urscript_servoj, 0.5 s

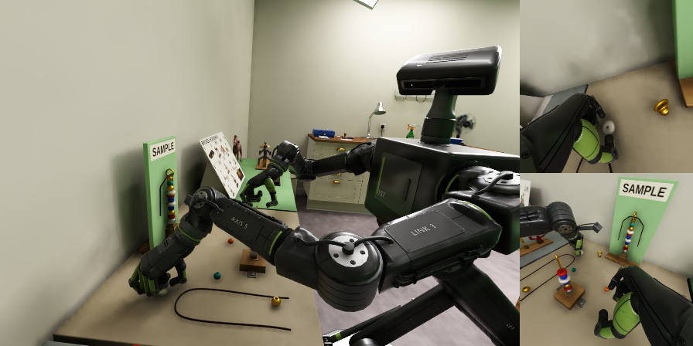R joints 53 48 -45 126 58 -73 68, 449 -91 110, -5 51 -86, 99 10 0, 25, tips 16 19 107, 16 75 108, 6 44 74, -10 40 66, -22 39 60. L joints 72 16 -70 62 33 -82 70, 669 140 6, 0 1 -100, -89 -46 0, 20, tips 17 -22 107, 17 -71 107, 6 -43 74, -10 -40 66, -21 -39 60. Torso joints 295. Base. Camera 494 584 408, -5 -96 -26, -100 4 6
servoj([0.9187, 0.8409, -0.7910, 2.1969, 1.0210, -1.2676, 1.1937]) # right
rq_move(189) # right
set_thumb([0.016, 0.019, 0.107]) # right
set_index([0.016, 0.075, 0.108]) # right
set_middle([0.006, 0.044, 0.074]) # right
set_ring([-0.010, 0.040, 0.066]) # right
set_little([-0.022, 0.039, 0.060]) # right
servoj([1.2644, 0.2736, -1.2207, 1.0764, 0.5747, -1.4259, 1.2256]) # left
rq_move(201) # left
set_thumb([0.017, -0.022, 0.107]) # left
set_index([0.017, -0.071, 0.107]) # left
set_middle([0.006, -0.043, 0.074]) # left
set_ring([-0.010, -0.040, 0.066]) # left
set_little([-0.021, -0.039, 0.060]) # left
set_torso([0.295])
set_base([0.000, 0.000, 0.0000])

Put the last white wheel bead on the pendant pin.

servoj([0.9189, 0.8402, -0.7913, 2.1956, 1.0209, -1.2673, 1.1930]) # right
servoj([1.2437, 0.2751, -1.2244, 1.0712, 0.5626, -1.4063, 1.2325]) # left
rq_move(224) # left
set_thumb([0.018, -0.027, 0.106]) # left
set_index([0.018, -0.062, 0.108]) # left
set_middle([0.007, -0.044, 0.074]) # left
set_ring([-0.010, -0.040, 0.065]) # left
set_little([-0.022, -0.039, 0.060]) # left
set_base([0.000, 0.000, 0.0003])
